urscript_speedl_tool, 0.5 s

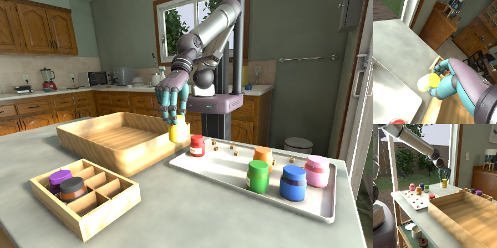R -32 126 510, -3 100 -8, -44 -8 -90, 38, tips 15 21 125, 24 74 125, 6 74 125, -10 42 57, -22 42 51. Base. Camera 298, -1 27 96, 100 5 0

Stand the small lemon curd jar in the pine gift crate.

speedl(in_tool([-0.185, 0.152, 0.014, 0.01, -0.02, 0.14]), a=5)
rq_move(196)
set_thumb([0.002, 0.008, -0.003])
set_index([-0.001, -0.003, 0.000])
set_middle([0.000, -0.002, -0.001])
set_ring([-0.002, 0.002, -0.002])
set_little([0.000, 0.000, 0.000])
set_base([0.000, 0.000, 0.000])
